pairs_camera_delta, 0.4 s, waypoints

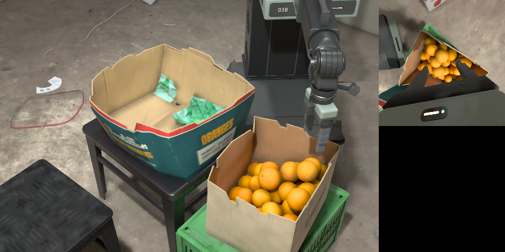R 361 33 1325, 3 75 66, 19 64 -74, 81. Camera 1563, -3 -75 -66

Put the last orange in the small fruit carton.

done
